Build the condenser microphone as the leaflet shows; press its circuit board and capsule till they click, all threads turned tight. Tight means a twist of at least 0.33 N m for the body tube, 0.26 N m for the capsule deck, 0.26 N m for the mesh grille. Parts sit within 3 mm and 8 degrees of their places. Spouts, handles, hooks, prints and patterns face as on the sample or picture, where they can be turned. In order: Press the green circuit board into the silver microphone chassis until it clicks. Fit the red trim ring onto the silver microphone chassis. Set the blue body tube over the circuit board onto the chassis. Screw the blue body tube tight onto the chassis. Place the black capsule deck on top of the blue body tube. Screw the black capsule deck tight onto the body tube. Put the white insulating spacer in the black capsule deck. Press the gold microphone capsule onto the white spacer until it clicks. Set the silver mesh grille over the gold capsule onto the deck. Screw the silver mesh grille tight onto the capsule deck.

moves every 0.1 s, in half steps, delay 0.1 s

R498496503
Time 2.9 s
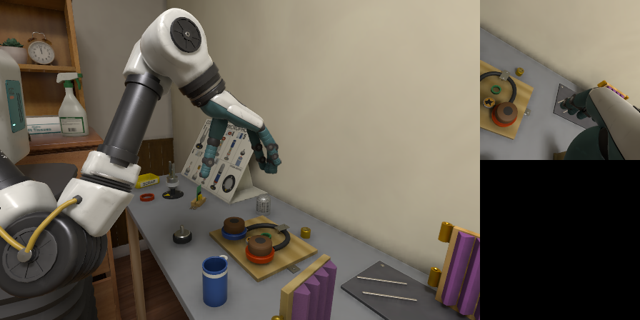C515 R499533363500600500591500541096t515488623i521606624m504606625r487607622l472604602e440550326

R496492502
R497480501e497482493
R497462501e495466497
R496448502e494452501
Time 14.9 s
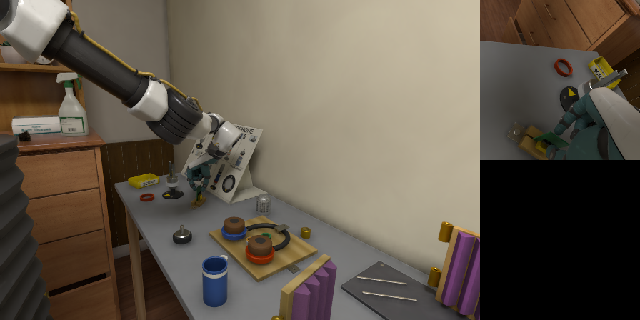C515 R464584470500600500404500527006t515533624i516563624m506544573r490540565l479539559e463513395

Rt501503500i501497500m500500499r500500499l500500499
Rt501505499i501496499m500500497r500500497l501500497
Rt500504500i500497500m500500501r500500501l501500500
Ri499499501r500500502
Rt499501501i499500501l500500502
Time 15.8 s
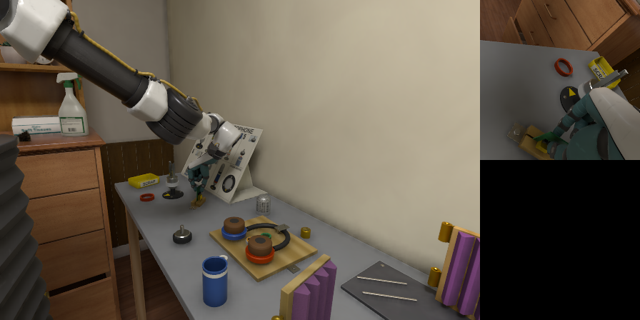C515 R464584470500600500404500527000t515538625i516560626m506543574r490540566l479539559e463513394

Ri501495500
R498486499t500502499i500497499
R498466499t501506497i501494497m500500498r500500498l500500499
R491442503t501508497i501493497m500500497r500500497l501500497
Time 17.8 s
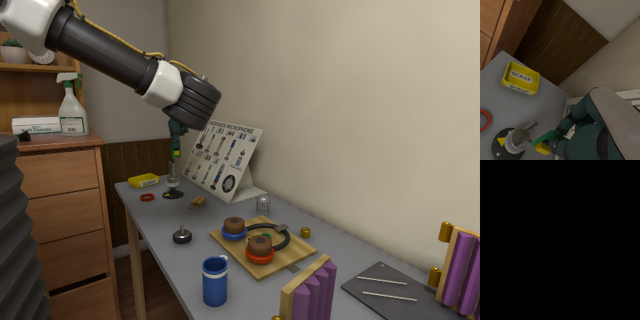C515 R441547485499600502456498590000t515542624i516554625m507545564r490541558l478541552e474505385

R489492505503566499500
R489492505503566499500
R489492505501566498500
R489494505500566500500
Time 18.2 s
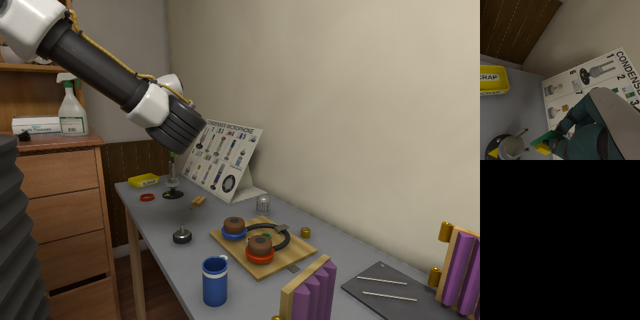C515 R440546486500600503501497600000t515542624i516554625m507545564r490542557l478541552e464518385

R487496506500566500500
R487498506501566498500
R487498506499566497500
R487502506499566497500
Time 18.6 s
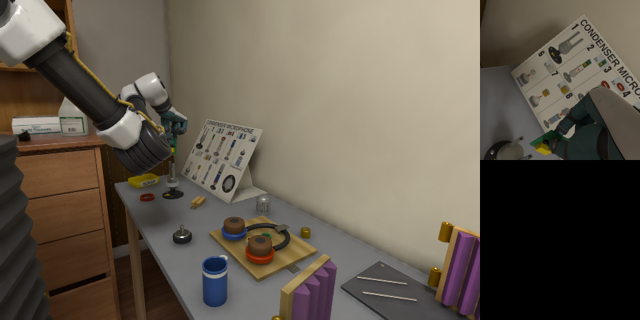C515 R438545487501600504545496589000t515542624i516554625m507545564r490542557l478541552e443531391

R488506504499564497500
R491512503499562497500
R494514501501556498500
R496512499500542500500
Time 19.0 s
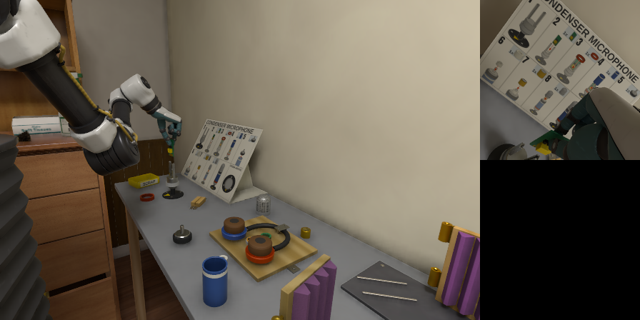C515 R436547488504600503579495561000t515542624i516554625m507545564r490542557l478541552e424534399

hold
R499498497498506499500
hold
hold
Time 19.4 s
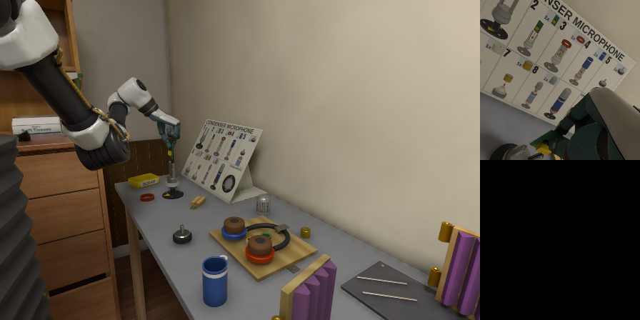C515 R435549489504600503589495544000t515542624i516554625m507545564r490542557l478541552e418533402

R493506496502492497500
R492512494504488493500
R493512493503490495500
hold
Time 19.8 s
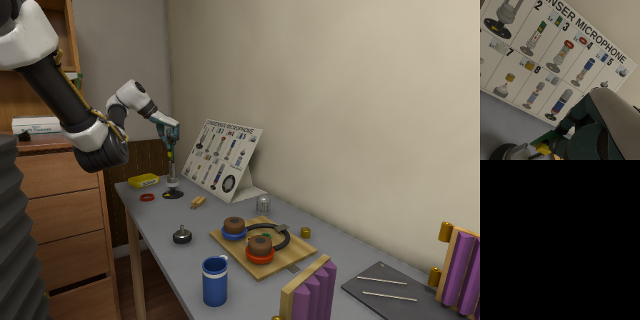C515 R435551488507600504587493548000t515542624i516554625m507545564r490542557l478541552e418534400

hold
hold
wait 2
R499494497
hold
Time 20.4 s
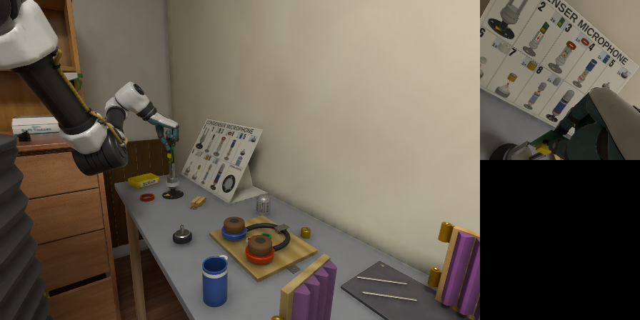C515 R435551488507600504587492549000t515542624i516554625m507545564r490542557l478541552e418535399

hold
hold
R499504497501500498500
R499512497
R499518497
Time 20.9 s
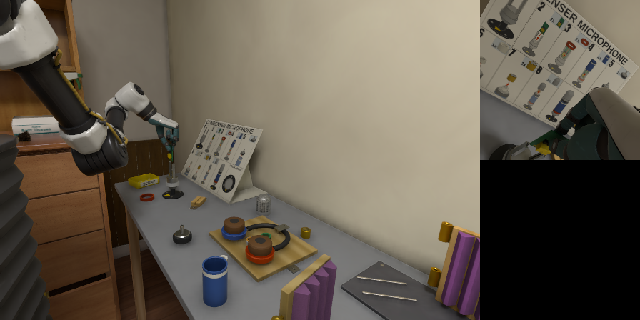C515 R435552488508600505587491549000t515542624i516554625m507545564r490542557l478541552e418535399

R498514499
R499508497500502500500
hold
hold
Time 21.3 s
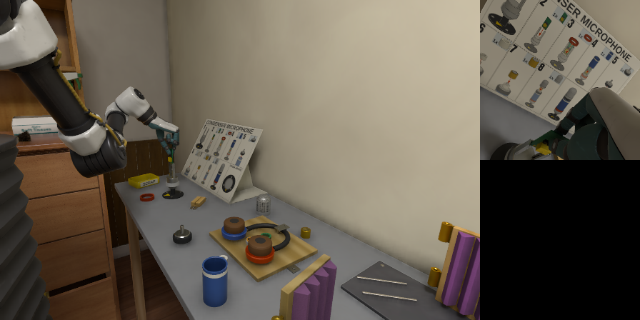C515 R435555488508600505587491549000t515542624i516554625m507545564r490542557l478541552e418536398

hold
R498514499498496503500t502515494i503485494m500500501r500500501
R498530499496490507500t503526488i505475488
R501540498493488510500t504532483i506468482m500500499r500501500
R501540498493490510500r500501499l500500499
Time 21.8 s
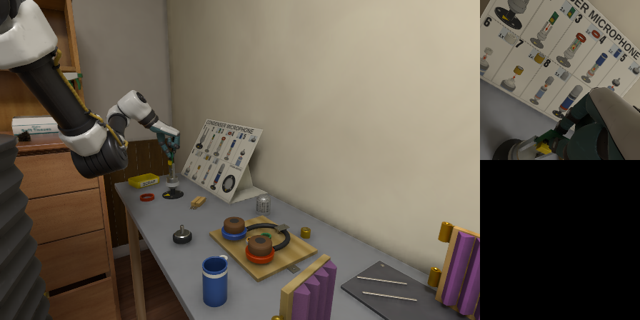C515 R435558488506600503586494551000t515543624i517554625m507545565r490542558l478541552e419536397

R501534498496492507500t505531483r500501498
R499526497498496503500m500500499
R498520499501498503500
R498518499
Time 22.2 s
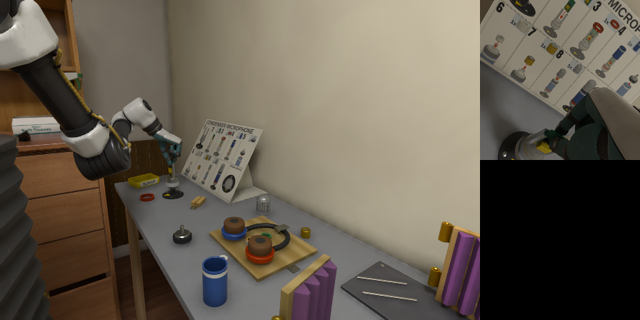C515 R435566488500600500583500556000t515544624i516553625m507545564r490543556l478541551e421536395

R498516499
R499522497
R498530499
R498536499
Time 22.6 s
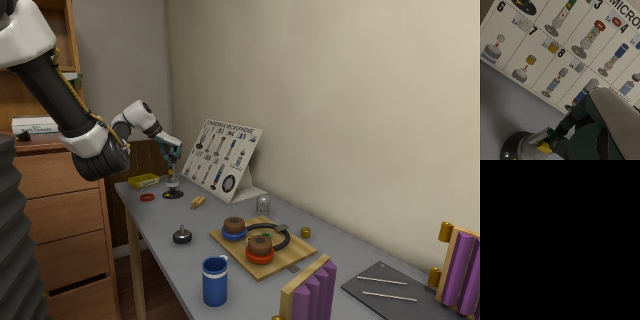C515 R435568488500600502583499556000t515544624i516553625m507545563r490543556l478541551e421537395

R498536499
R498536499494500501500
hold
hold
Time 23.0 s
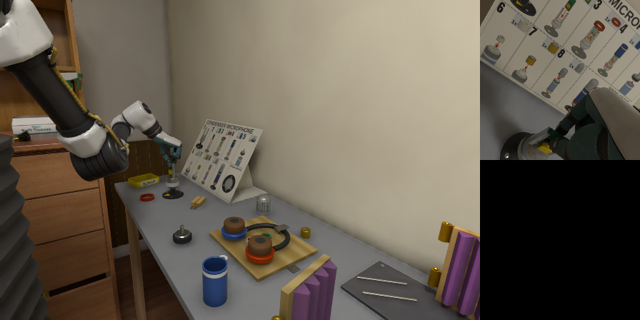C515 R435568488501600502583498556000t515543624i516553625m507545563r490543556l478541551e421537395

R499524497
R498514496
R499506497
R497498498
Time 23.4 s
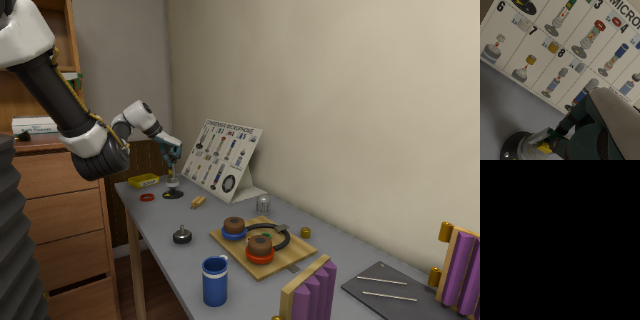C515 R435568488500600501583499556000t515543624i516553625m507545563r490543556l478541551e421537395

R497494498
R497492498
hold
hold
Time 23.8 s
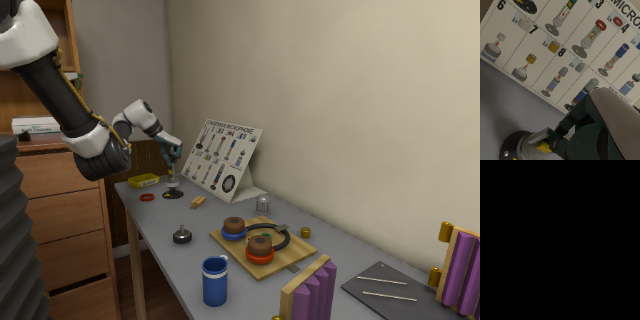C515 R435567488500600500583500556000t515543624i517553625m507545563r490543556l478541551e421537395

hold
Rt503525489i505476488
R498492499t501509497i502491497
R498476499t500499500i500501500
R498458496t500497500i500503500
R495442489503500502500t500495499i499504499
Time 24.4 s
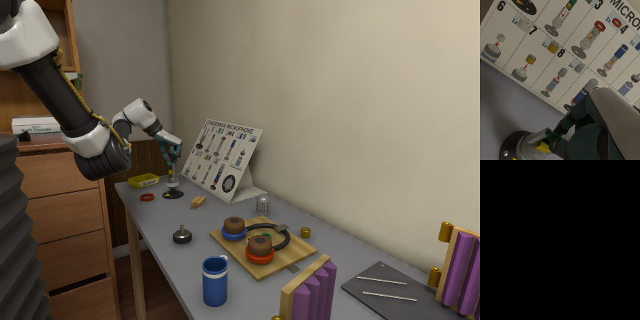C515 R435565488500600500583500556000t515541624i517555626m507545563r490543556l478541551e421536395

R489446476507498504500t500481499i498517499m500500502r500499502l500499501
R477464451512498508500t500471500i498528500m500499507r500498506l501498505
R466482429518496512500t500472500i499525500m500499505r500498506l501499504
R458504419524496518500t500483500m500500506r500499503
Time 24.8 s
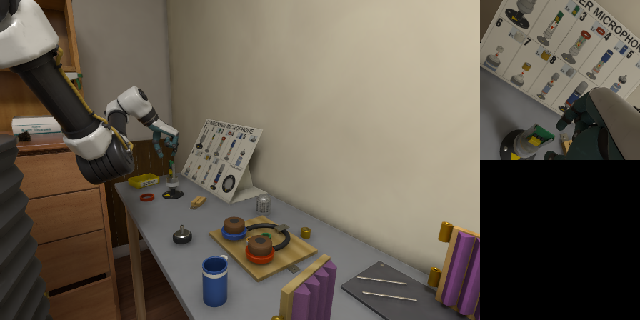C515 R432557482496600507582500557025t515520624i515577625m507544568r490541560l478540554e424537392

R457522423527494521500m500500505r500500502l500500502
R459540432529494522500r500500502
R463550444530494523500
R468564462529494524500m500500501r500500502l500500502
